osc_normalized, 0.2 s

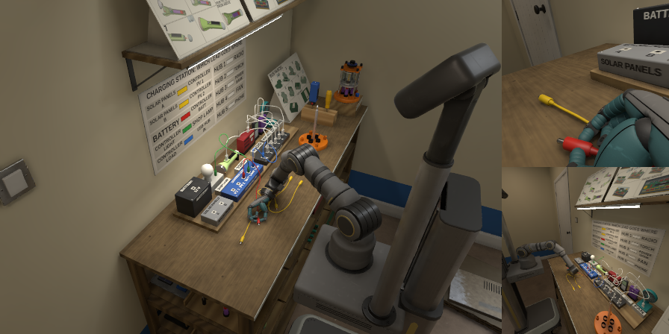R 425 -95 1, -42 69 -58, 85 53 1, 3, tips 15 26 91, 16 44 92, 5 38 57. Base. Camera 16 789 1002, 36 -72 -60, -90 -44 0

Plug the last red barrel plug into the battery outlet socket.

[0.002, 0.001, 0.077, 0.000, 0.000, 0.000, 1.00, 0.000, 0.000, 0.000, 0.000, 0.000, 0.000, 0.000, 0.000, 0.000, 0.000, 0.000, 0.000]
